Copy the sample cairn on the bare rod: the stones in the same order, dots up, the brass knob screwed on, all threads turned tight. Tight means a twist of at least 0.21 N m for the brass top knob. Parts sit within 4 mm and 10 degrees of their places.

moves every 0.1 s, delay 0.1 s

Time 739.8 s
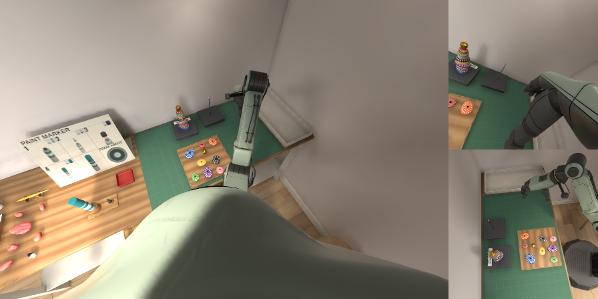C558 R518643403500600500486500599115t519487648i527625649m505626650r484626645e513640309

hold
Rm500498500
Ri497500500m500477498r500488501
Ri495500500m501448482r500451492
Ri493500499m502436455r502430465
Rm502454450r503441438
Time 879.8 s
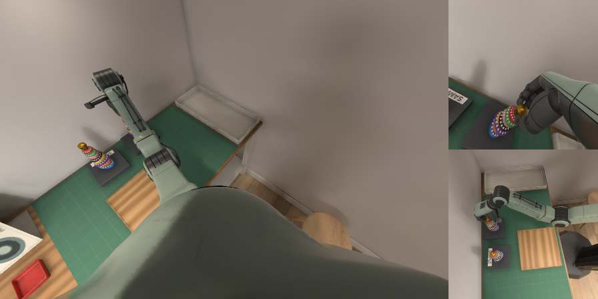C558 R376640390499600500443499582022t518533648i531574650m508574650r487549572e445622308

R499500500500538499500r500501497
R499500500500538499500
R499500500500538499500
R498500500500535498500t504512497r500501498
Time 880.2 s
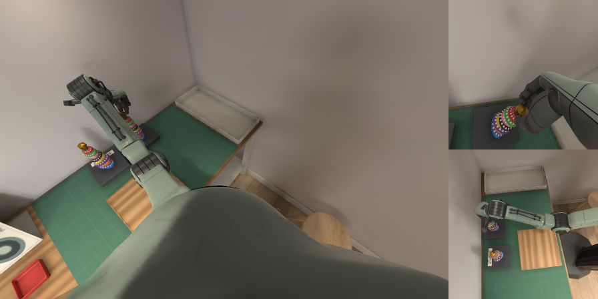C558 R376640390499600500499500600022t518533648i531574650m508574650r487550569e437617305

R498499500500531498500t503510498i499495499
R499499499500522499500t502504499i499498499m500498499r500501500
R499499500500513499500t501500500i500501500m500501500r500499501
R499499500500503499500t500499500
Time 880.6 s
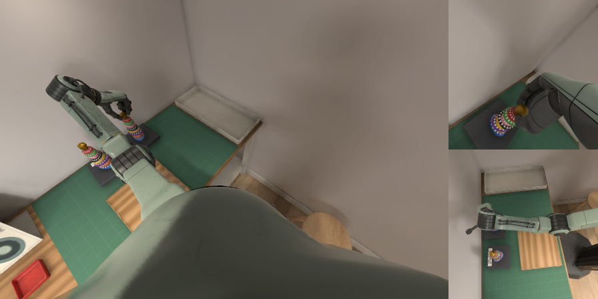C558 R376640390500600500539500592023t518533648i531575650m508575650r487551568e430607305

R499500499500495500500i500501500m500501500
R499500500500484500500t500499500i500501500m500501500
R500500500500475499500t500498500i500502500m500502500
R500501500500468500500t500497500i500503500m500502500
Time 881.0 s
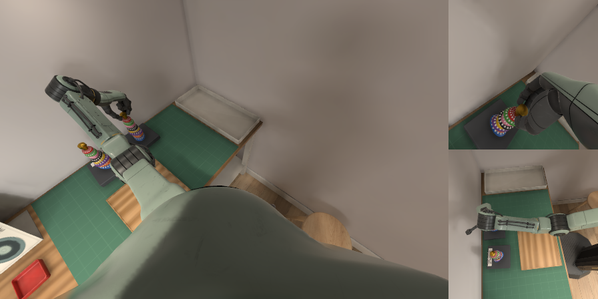C558 R376640390500600500525500597026t518531649i531576650m508577650r487550569e434613304

R500501500499464500500i500502500
R501500500499462500500t501500500i500502500m500502500r500500501
R501500500500462501500t501502500i500502500m500502500r500499505
R501501500500462501500t501502500r500499507
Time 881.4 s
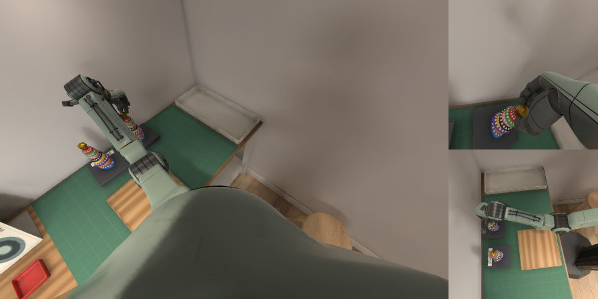C558 R376640390501600500470500595031t518529648i531579650m508579650r487550569e443621306

R500500501499461501500r500499507
R500500501499461501500t501501500r500500506
R501500500499462501500
R501500500499462500500r500500502
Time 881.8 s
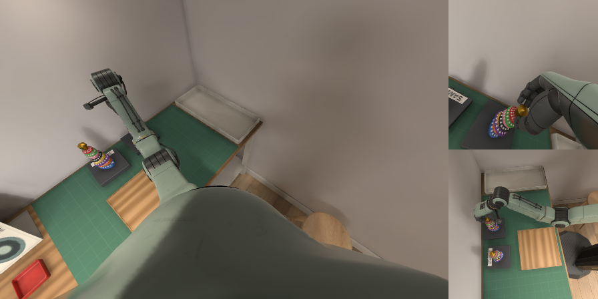C558 R376640389500600501422500562031t519531649i531580650m508580650r487549578e449619313

R500500501499463500500
R500499501499464501500
R501499500499468501500
R501499500499473501500
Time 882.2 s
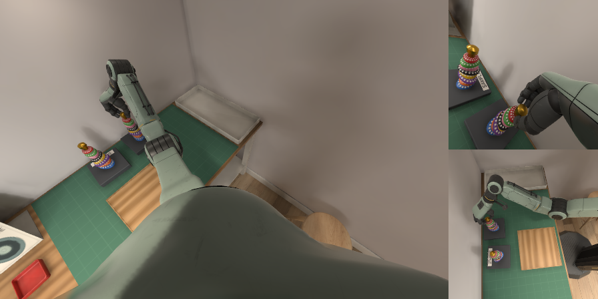C558 R376640390500600501401500511030t520531649i531580650m508580650r487548579e450607322

R500500500499479500500i499496500m500496500r500500501
R500500500499486500500i499495500m500494500
R500499499499492500500t500499500i500495500
Ri500494500m500494500
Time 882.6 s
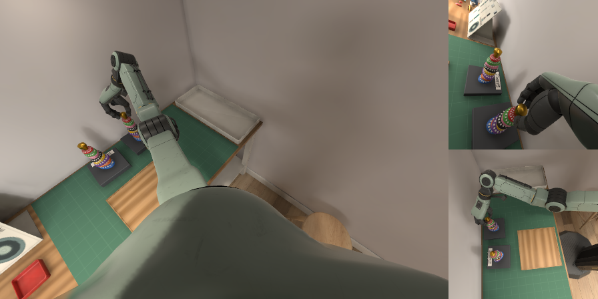C558 R376640390500600500402500482026t520531649i530577650m508576650r487548580e449595327

Rt500501500i500499500m500499500
Rt500506499i499498499m500498498r500500499
R501500500500500500500t501511498i499496498m500496497r500500496
Rt501512497i499494498m500494497
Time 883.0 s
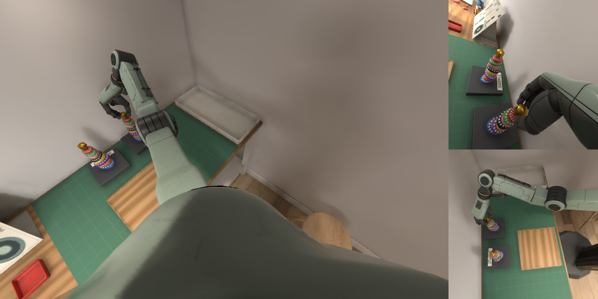C558 R376640389500600500402500481023t519533648i530575650m508575650r487549579e449594328

Rt501510498r500500496
Rt501510498i499494498r500500497
Rr500500497
R500498500r500500497
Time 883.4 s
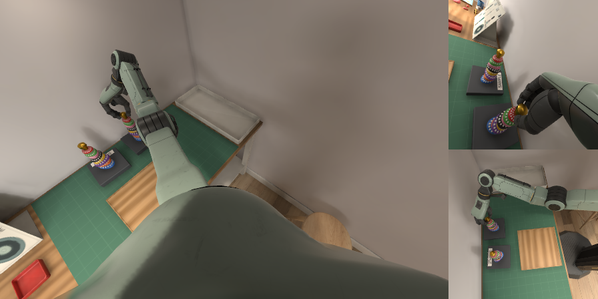C558 R376640390500600500402500481022t520533648i531575650m508574649r487549574e449594328

Rr500501497
hold
Rr500501497
hold
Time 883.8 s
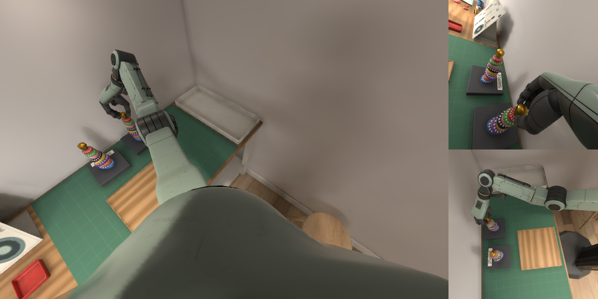C558 R376640389500600500402500481022t520533648i531575650m508574649r487550571e449594327

Rr500501497
R501498500500504500500
R501498500500509500500
R500498499500515501500r499501499
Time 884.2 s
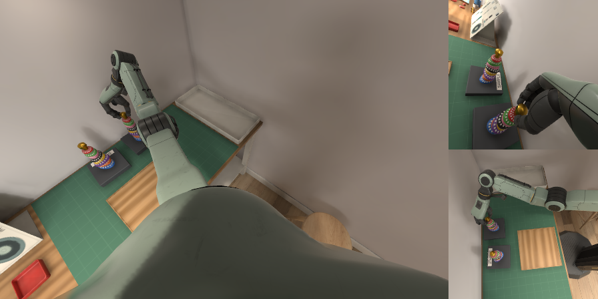C558 R376640389500600500401500487022t520533648i531575650m508574650r487551568e450598326

R500499499500520501500
R501499499500526500500
R500499499500531499500
R500499500501534500500
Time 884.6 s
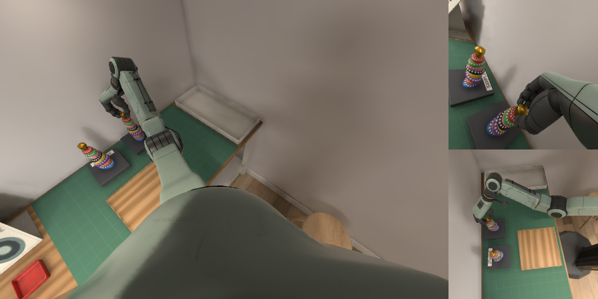C558 R376640389500600499404500526022t519533648i530575650m508574650r486551567e451613319

R500499499501536500500
R500499499500538500500
R500499499500538499500
R500499499500538499500
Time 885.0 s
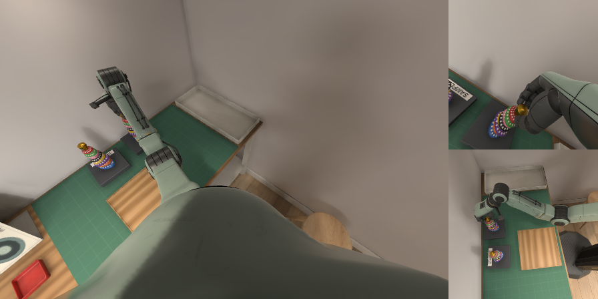C558 R376640389499600499433500575022t519533648i530575650m508575650r486551567e448621310

R500499499501539499500
R500499499501539499500
R499499499500538499500
R499499499500538499500
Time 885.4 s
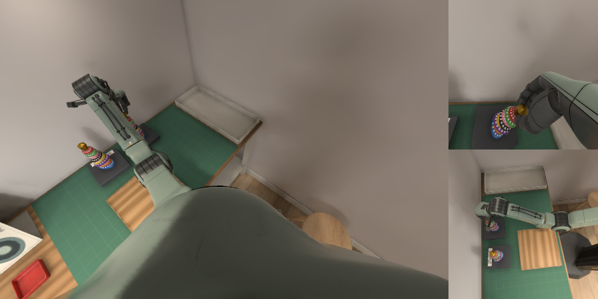C558 R376640390499600500487500599022t519533648i530575650m508575650r486551567e440620305

R499498499500536499500
R499498499500533498500
R499498499500526498500t501505499i500497499m500497499
R499498499501516499500t501500500i500501500m500499500
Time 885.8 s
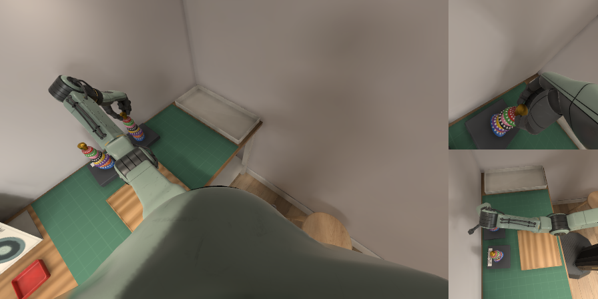C558 R376640389500600500535500594023t518533648i531575650m508575650r486551567e431609305

Rt500499500m500501500
R500499499500497499500
R500500499499487499500t500499500i500501500m500500499
R500501500499478500500t500498500i500501500m500500499
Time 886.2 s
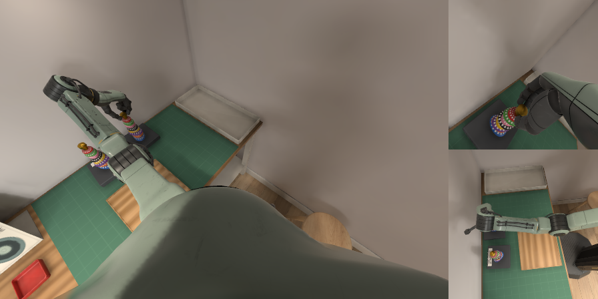C558 R376640389500600500532500595026t518532648i531577650m508577650r486551567e431610305

R500501500500470500500i500502500m500501499
R501501500500465500500
R501500500500463500500t501500500m500501500
R501500500500462500500t500501500
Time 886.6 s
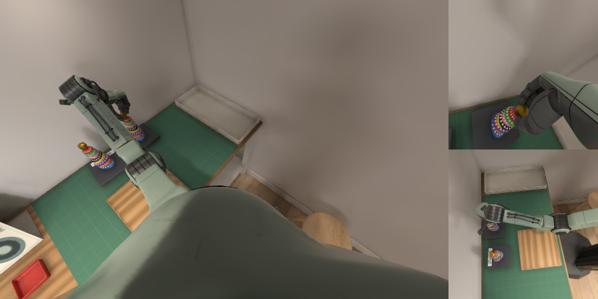C558 R376640389501600501482500598029t518530648i531578650m508578649r486551567e440620305

R500501500499462501500t500501500i500501500m500502500r500499502
R500500501499462501500t501501500i500502500r500498506
R501500501499461501500m500502500r501498507
R501501500499461501500r501499507
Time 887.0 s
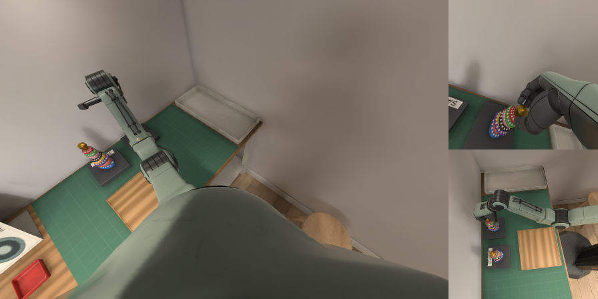C558 R376640389501600501429500571030t519531649i531580650m508580649r486549572e448621310

R501501500499462501500
R501500501499463500500
R501500501499464500500
R500500500499467501500r500499501
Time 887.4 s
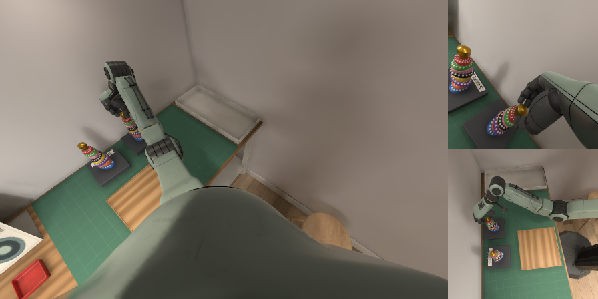C558 R376640389501600501402500520030t519531648i531580650m508581649r487549576e450611320

R501499500499472501500
R501499500499477500500i500498500m500498500r500499503
R500499500499484500500i500495500m500496500
R500500500499491500500m500496500
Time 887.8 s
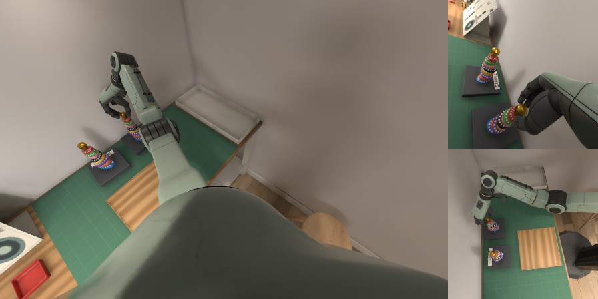C558 R376640389500600500401500485028t519531649i531578650m508579649r487548579e449597327

R500500500500500500500i500495500m500496500
R500500500500509500500i500499500m500496500
R501500499500517500500m500496500
R501500500500522500500i500499500m499500500
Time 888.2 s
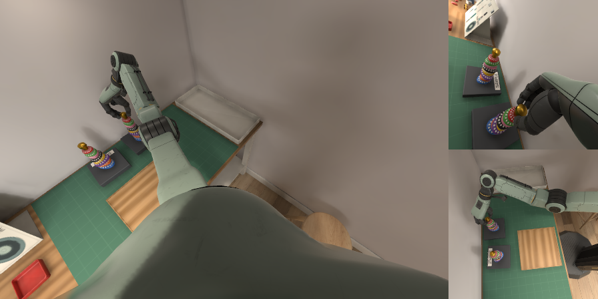C558 R376640389500600500400500496025t519531649i531576650m509575650r487548579e450603324

R500500500500527500500t500505499i499497499m499498499
R501500500500532500500t501509498i499495498m500496498r500500497
R501500500500535500500t501512498i499494498m500495498r500500496
R500500499500536500500t502510498
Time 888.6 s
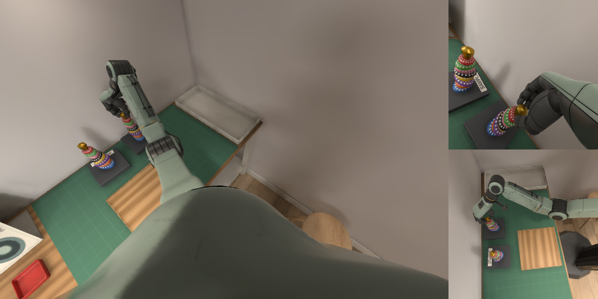C558 R376640390500600500409500542022t519533648i531575650m508575649r487548577e450617316

R500500499500537500500i499493499r500500496
R499500500500538499500m500495498
R499500500500538499500r500500497
R499500499501538499500r500501497
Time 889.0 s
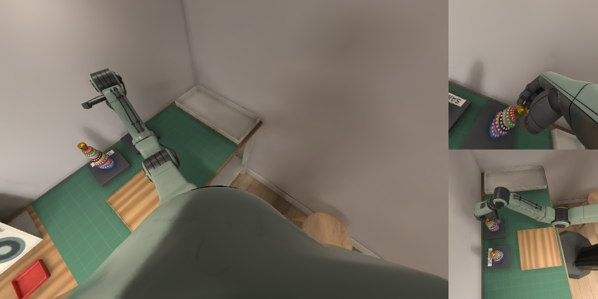C558 R376640390499600499448500585022t519533648i531574650m508574649r487548573e446622308

R499500499501539499500
R499500499500539499500i499494498r500501497
R499500499500538499500
R499500499500535498500r500501498
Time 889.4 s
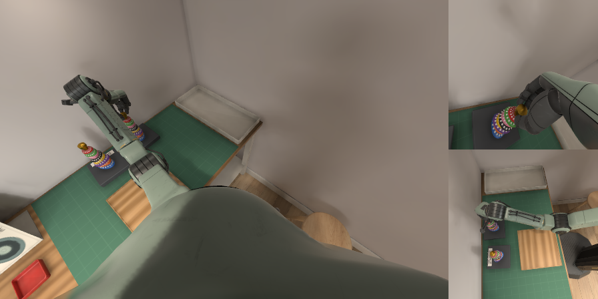C558 R376640390499600500505500600022t518533648i531574650m508574649r487549569e437617304

R499500499500531498500i499495498
R499500499500523499500t501504499i500498499m500498499
R499499499500514499500t500499500i500500501m500501500r500499501
R499499500499507499500i500501500
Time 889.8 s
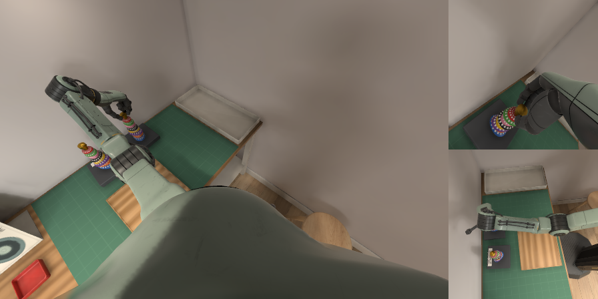C558 R376640390500600501540499592024t518532648i531575650m508575650r487550569e430608305

Rt501499500
Rt501499500i500501500m500501500
R500500499500500500500t501498500i500502500m500502500
Rt500498500i500502500
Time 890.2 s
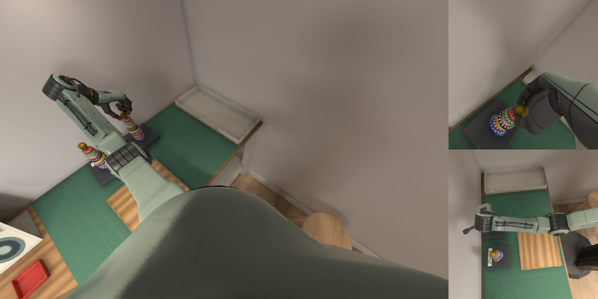C558 R376640390500600500542500591027t519531648i531577650m508577650r487549569e429606305

Rt500499500
R500500500500497500500t500501500
R500500500500493500500
R500500500500485500500
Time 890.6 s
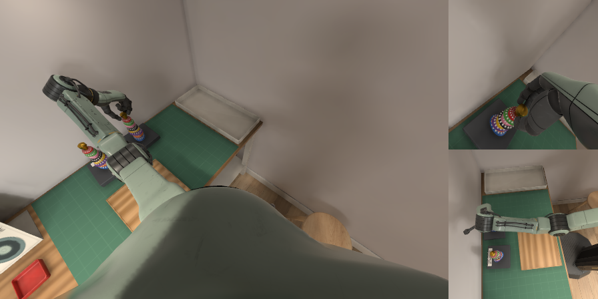C558 R376640389500600500537500593029t519531648i531578650m508578650r487549569e430608305

R501501500500476500500t500501500
R501501500500469500500
R500500501500465500500
R500500501500463501500i500503500m500502500r500500504
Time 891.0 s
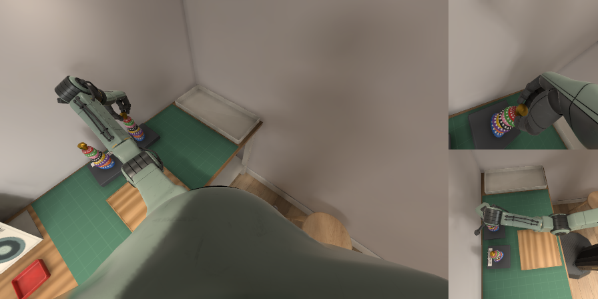C558 R376640389501600500493500600028t519531648i531578650m508578650r487549569e438618304

R501500500499462501500r500499506
R501500500499461500500
R500499501500462501500r500500504
R501500500499462501500t501500500r500500503
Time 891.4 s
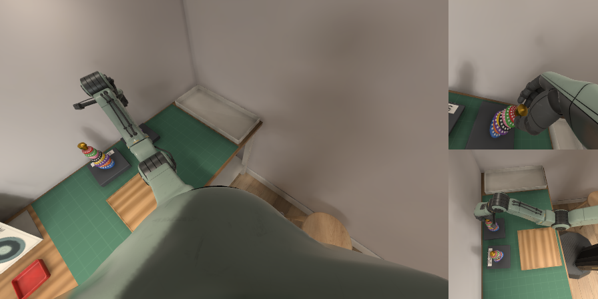C558 R376640389501600501439500579030t519531648i531581650m508580650r487548576e446622309

R501500500499461501500
R500500501499462501500r500500502
R500500501499463501500
R500499500499463501500
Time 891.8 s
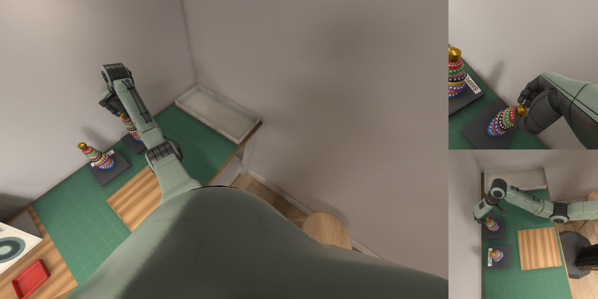C558 R376640389501600501405500531030t520531648i531581650m508580650r487548578e450614318

R501499500499468501500r500500501
R500499500499473501500
R500500500499478500500i500496500m500497500r500500501
R500499500499485500500i500494500m500495500
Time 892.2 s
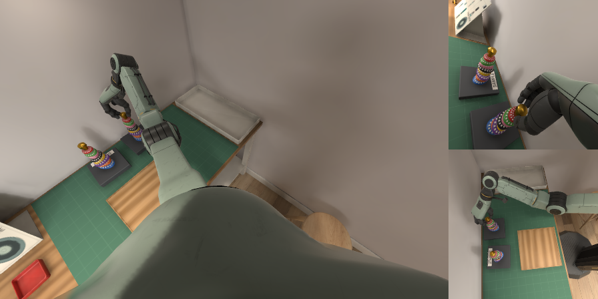C558 R376640389500600500401500488030t520531648i531580650m508580650r487548579e449599326

Ri500494500m500495500
R500499500500502500500i500494500m500495500
R501500500500510500500i500498500m500495500
R501500500500518500500t500502500i499498499m500499499
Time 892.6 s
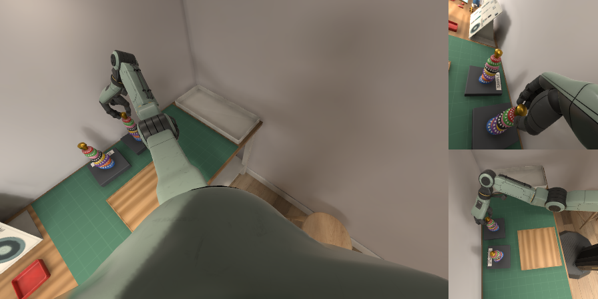C558 R376640389500600500401500489025t520531648i531575651m508575650r487548580e450599326

R501500500500523500500t500506499i499496498m500498498r500500498
R501501500500528500500t501511498i499494498m500496497r500500496
R501500500500533500500m500495498
R500500500500536500500t502510498i499493498m499494498r500500496
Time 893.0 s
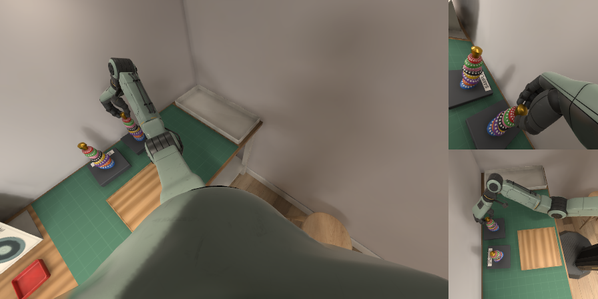C558 R376640389500600500405500532022t519533648i531574650m509575649r487548576e451614318

R500500500500537499500r500500497
R500500500501537499500r500500497
R500500499501538499500r500501497
R500500499500538500500
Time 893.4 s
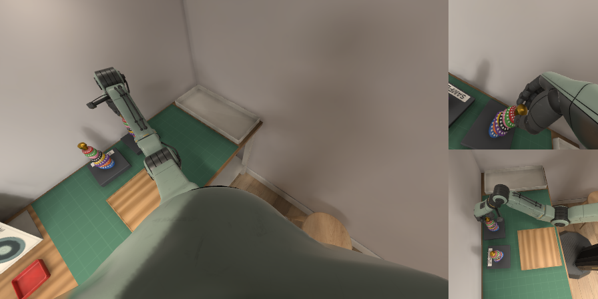C558 R376640390500600500438500579022t519533648i532574650m508574649r487549572e447622309

R500500499500538499500r500501497
R500500499500538499500
R499500499500538499500i498493498r500501497
R499500499500538498500
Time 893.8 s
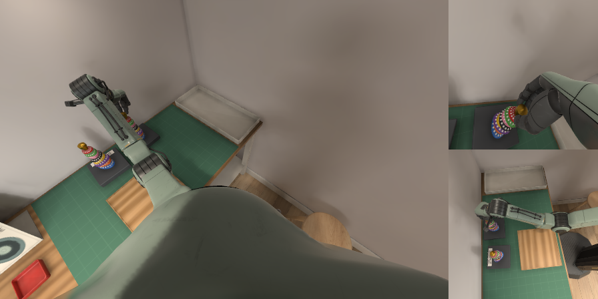C558 R376640390499600500493500600022t519533648i531574650m508574649r487550569e439619305

R499500499500535498500
R499500499500530499500t501508498i499495499m500496499r500501499
R500500499500521499500t501503500i500498500m500499500r500501500
R500499499500512499500t501500500i500501500m500501500r500500501
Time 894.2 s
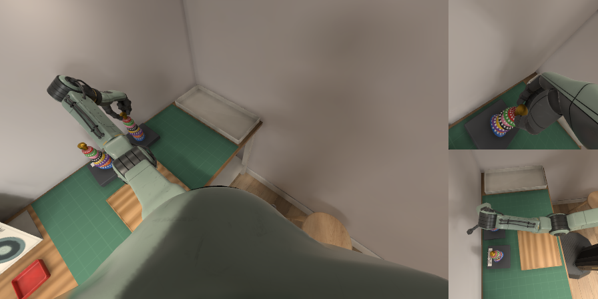C558 R376640390499600500537500593022t519533648i531574650m508574650r487551568e431608305

R499500499500503499500t500499500r500499501
R499500499500494499500i500501500
R500500500500483500500t501499500i500501500m500501500
R500501500499474500500t501497500i500502500m500502500
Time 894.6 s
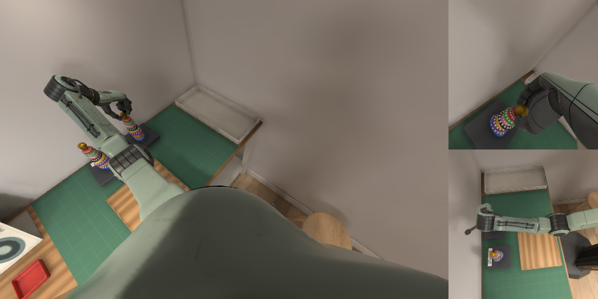C558 R376640390500600501529499596025t519532649i531576650m507576650r487550569e432611304

R500500500499468500500t500498500
R500500500500464500500t500499500
R501500500500462501500t500501500
R501500500500461501500t500502500i500502500m500502500r500499502
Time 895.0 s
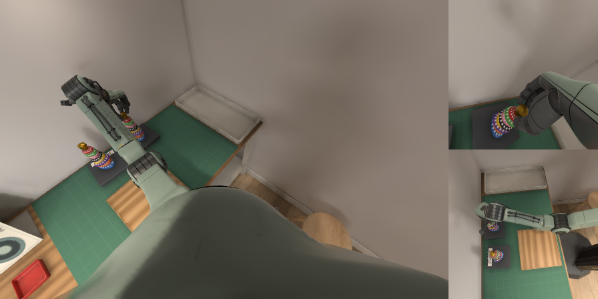C558 R376640389501600500476500597029t519530649i531578650m507578650r487550569e441620305

R501500500500462501500i500503500r500499504
R501500501499462501500r500499507
R501501501499461500500m501501500r500499507
R500500501499462501500r500499506
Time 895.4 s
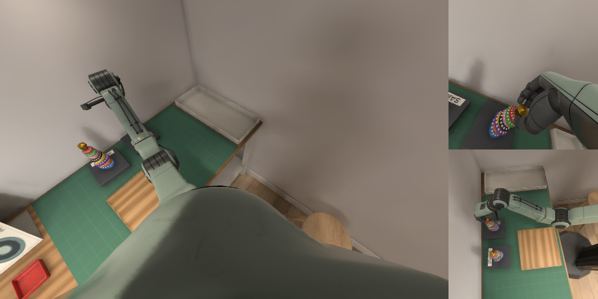C558 R376640389501600501425500566030t520531649i531581650m508580650r487549575e448621311

R500500500499463501500r500500503
R501499500499463501500
R501499500499463501500
R501499501499468500500
